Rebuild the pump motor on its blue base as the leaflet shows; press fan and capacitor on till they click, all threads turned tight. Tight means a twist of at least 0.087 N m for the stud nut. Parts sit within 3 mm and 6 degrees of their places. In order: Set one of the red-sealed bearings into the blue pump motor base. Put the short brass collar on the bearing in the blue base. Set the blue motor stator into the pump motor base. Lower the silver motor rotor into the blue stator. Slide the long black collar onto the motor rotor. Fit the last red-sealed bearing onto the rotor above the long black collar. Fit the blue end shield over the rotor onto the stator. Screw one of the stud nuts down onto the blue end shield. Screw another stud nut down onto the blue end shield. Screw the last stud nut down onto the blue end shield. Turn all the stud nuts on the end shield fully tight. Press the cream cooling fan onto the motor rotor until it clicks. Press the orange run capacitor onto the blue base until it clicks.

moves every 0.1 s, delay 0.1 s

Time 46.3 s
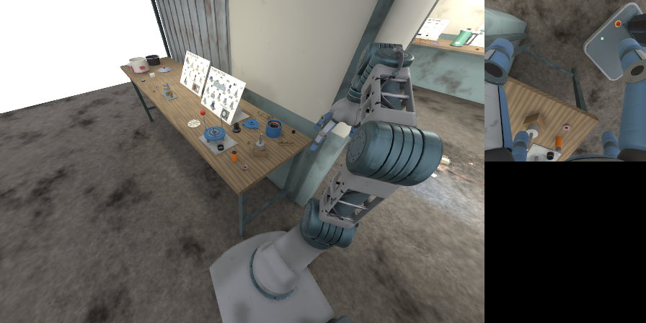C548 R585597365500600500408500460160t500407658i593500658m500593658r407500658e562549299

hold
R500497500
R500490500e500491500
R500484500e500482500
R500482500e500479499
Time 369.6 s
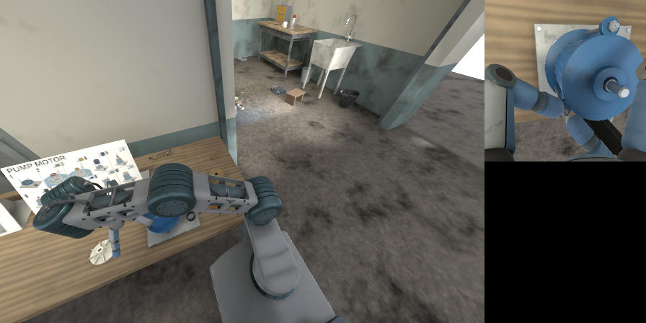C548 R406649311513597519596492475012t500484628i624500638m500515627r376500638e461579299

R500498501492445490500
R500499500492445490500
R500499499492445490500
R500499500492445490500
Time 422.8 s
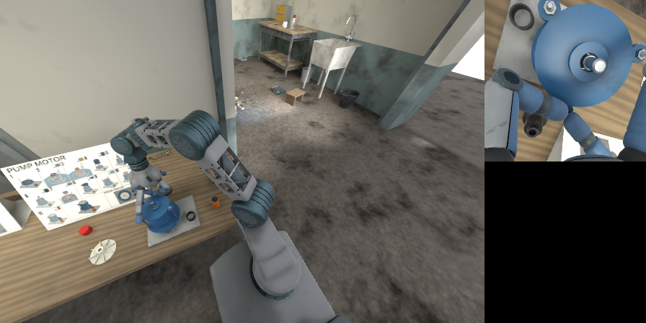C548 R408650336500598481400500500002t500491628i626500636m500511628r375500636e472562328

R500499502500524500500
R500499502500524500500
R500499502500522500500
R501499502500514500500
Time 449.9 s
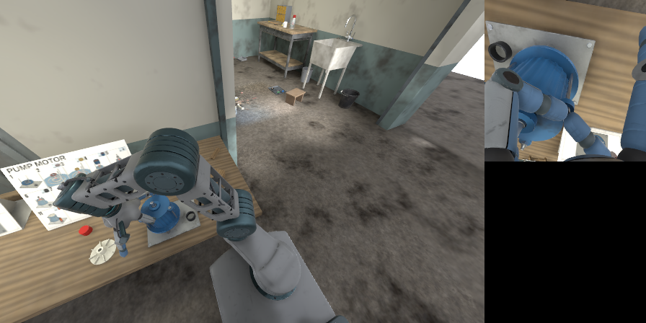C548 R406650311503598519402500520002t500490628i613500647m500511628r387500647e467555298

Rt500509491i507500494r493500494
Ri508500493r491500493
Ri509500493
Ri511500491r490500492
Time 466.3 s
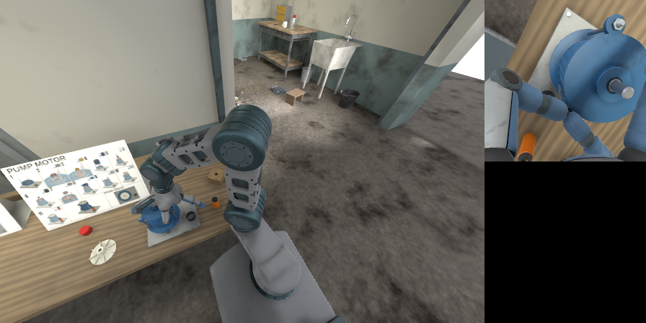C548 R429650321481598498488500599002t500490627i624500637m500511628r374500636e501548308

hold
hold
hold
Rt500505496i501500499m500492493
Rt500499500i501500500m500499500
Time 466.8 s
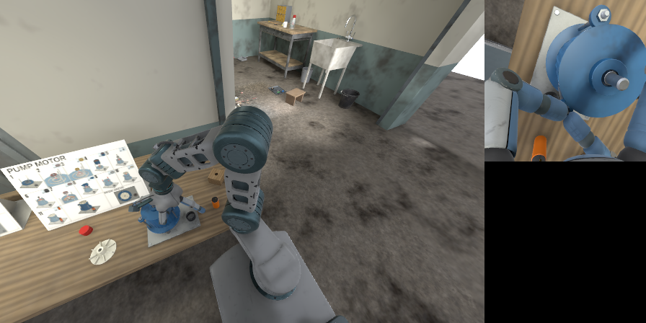C548 R429650321481598500500500600002t500490627i624500637m500511628r374500636e501548307

Rt500498500i500500499m500502500
Rt500495500i499500500m500505500
R500500499
Ri501500499
Ri501500499r501500501
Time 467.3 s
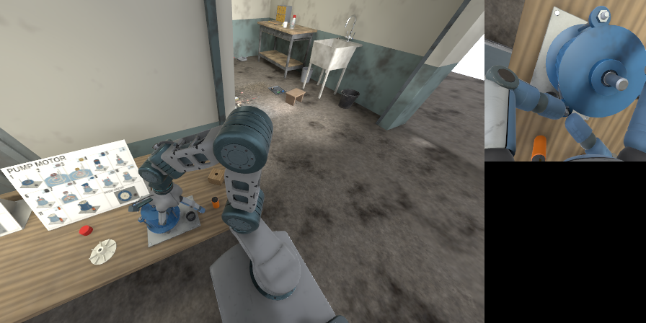C548 R429650321481598500500500600009t500486628i621500639m500514628r374500636e501548307

Ri500500501m500501499
Rm500500499r501500502
Ri500500501
Ri502500498
hold
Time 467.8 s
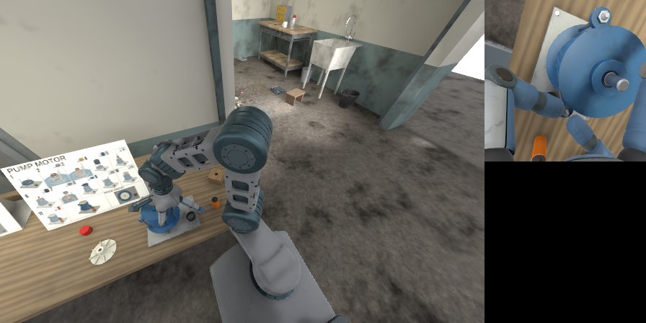C548 R429650321481598500500500600012t500485628i622500640m500516628r375500637e501548307

hold
hold
hold
R500500500499502500500
R500501500499504500500
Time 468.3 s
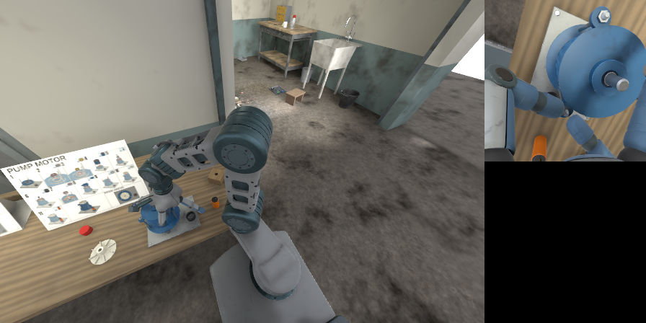C548 R429650321481598500500500600012t500485628i624500638m500516628r376500638e501548307

R500501501500506500500i500500501
R500500500500506500500e502501502
R500499500500505500500
R500500500501505500500
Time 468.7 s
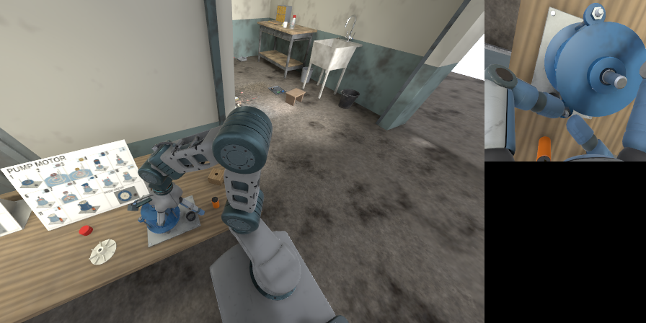C548 R429650321481598501507501600012t500485628i624500638m500516628r376500638e501548307

R500500500
hold
Ri500500499
hold
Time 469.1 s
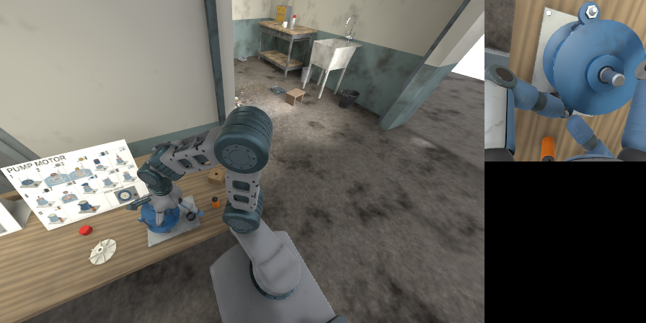C548 R429650321481598503512500599012t500485628i624500639m500516628r376500638e501548307

hold
hold
R499500499
hold
hold
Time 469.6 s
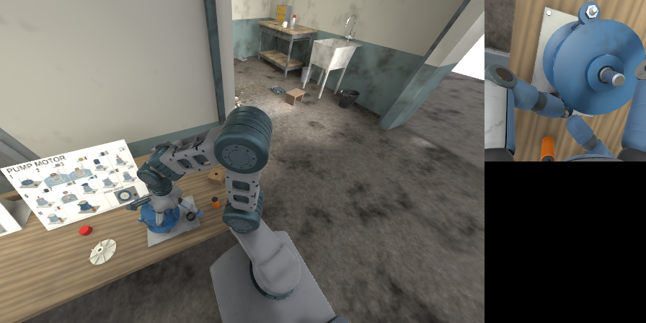C548 R428650321481598502511500599012t500485628i624500638m500516628r376500638e501548307

hold
Rt500505500m500495500
hold
Rt500505500m500495500
Rt500505500m500500499
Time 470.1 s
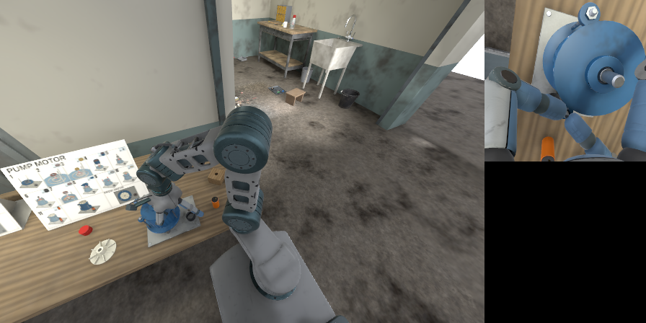C548 R428650321481598503511500599004t500489628i624500638m500512628r376500638e501548307

Rt500501499m500498498
Rt500503495i498500502m500493493r503500502
Rt500506492i495500505m500487488r506500505
Rt500508491i493500506m500485485r507500506
Rt500508492i493500506m500486486r507500505
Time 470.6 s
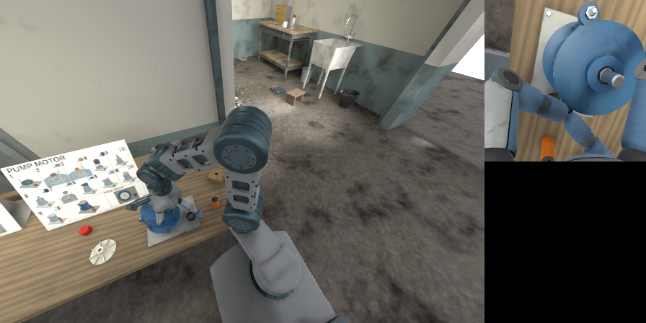C548 R428650321481598502511500599002t500491627i622500640m500512627r378500640e501548307

Ri493500506r507500505
Rt500508493i504500496r492500493
Ri505500496
Ri505500496r490500491
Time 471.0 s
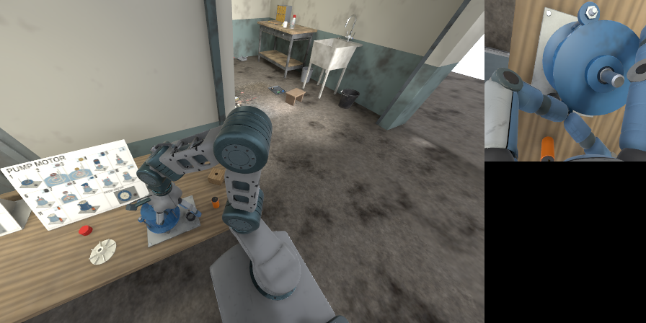C548 R428650321481598502511500599002t500491627i615500646m500512627r384500645e501548307

Ri504500496
Ri504500496
Ri504500496
hold
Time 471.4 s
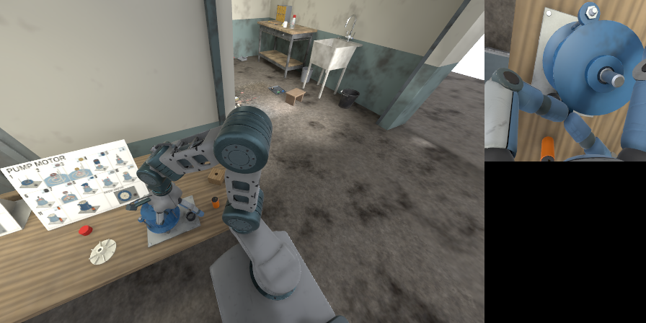C548 R428650321481598502511500599002t500491627i622500640m500512627r375500637e501548307

hold
hold
hold
R500500500500509500500
R500500500500518500500
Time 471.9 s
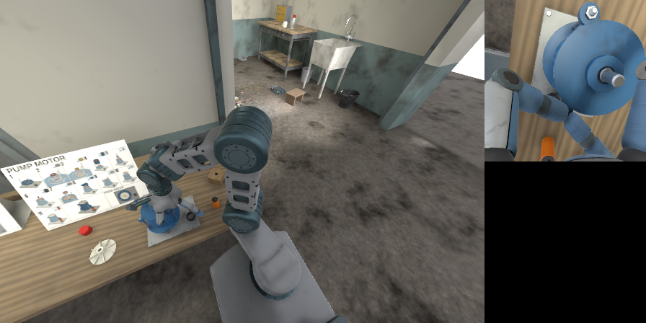C548 R428650321481598503512500599002t500491627i624500638m500512627r376500637e501548307

R500500500500519500500
R500500500500515500500
R500500500500513500500
R500500500500512500500
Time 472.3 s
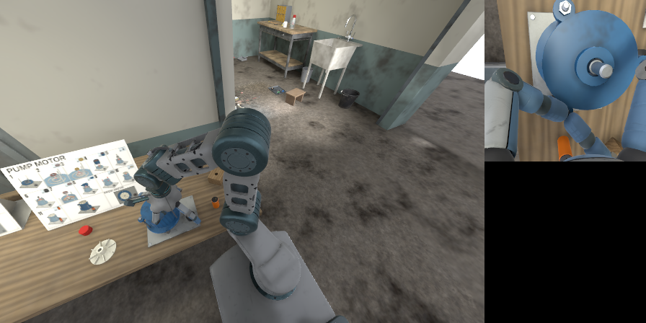C548 R428650321482598507537500593002t500491627i624500638m500512627r376500637e501548305

R501500499500512500500
R501500499500513500500
R501500499500513500500
R501500499500512500500
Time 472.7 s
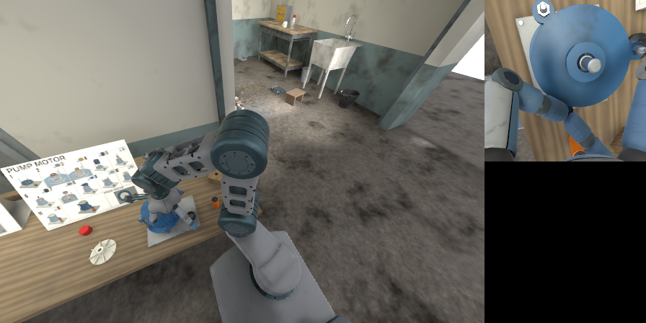C548 R429650321484598510553500585002t500491627i624500638m500512628r376500637e500548303

R501500499500512500500
R501500499500512500500
R501500499500513500500
R501500499500513500500
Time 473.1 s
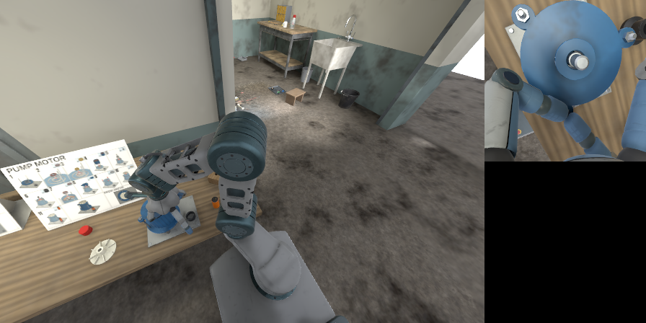C548 R429650321486598513567500574002t500491627i624500638m500512628r376500637e499548302

R501500499500512500500
R501500499501511500500
R501500499501507499500
R501500499500503499500
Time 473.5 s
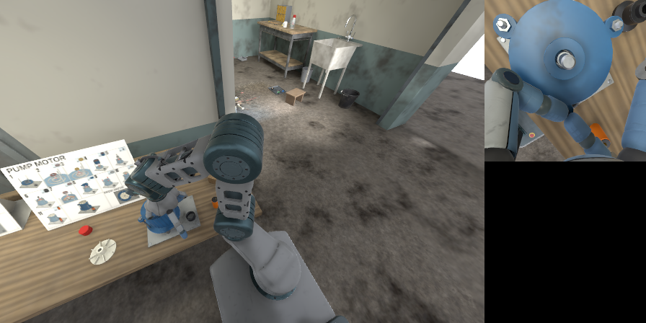C548 R429650321488598515579500562002t500491627i624500638m500512628r376500637e497548301

hold
hold
Rt500504496i502500498m500493493r499500499
Rt500501500i499500500m500501500r499500500
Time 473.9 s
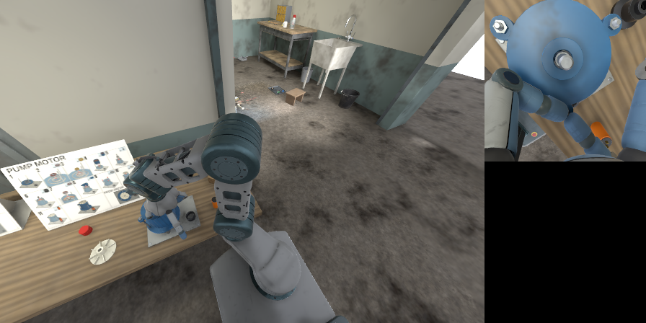C548 R429650322489598515580500560002t500491627i624500638m500512628r376500637e497548301

Rt500498500i499500500m500502500r500500499
Rt500495500i499500501m500505500r501500500
Ri498500502
Rt500496500i499500502m500502500r499500499
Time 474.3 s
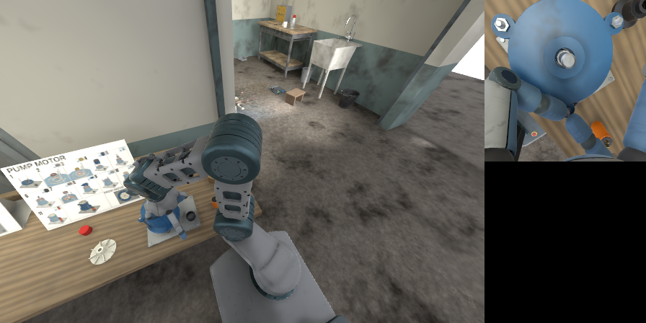C548 R429650321489598515580500561008t500488627i624500638m500515628r378500639e497548301

Ri501500500r497500498
hold
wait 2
Rr500500501
R500499500500497500500
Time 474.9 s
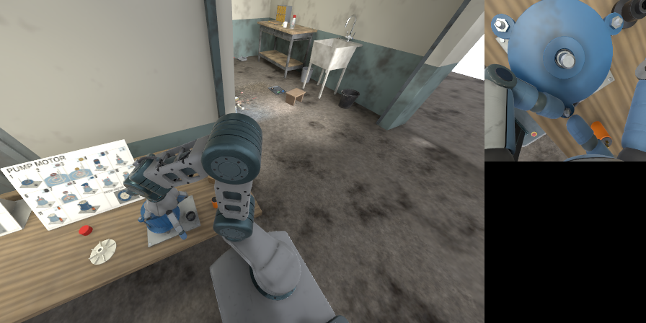C548 R429650321489598515579500561012t500485627i624500638m500516628r376500637e497548301

R500500500501480498500
R500500501503462497500
R500500501502453498500
R500500500500452499500
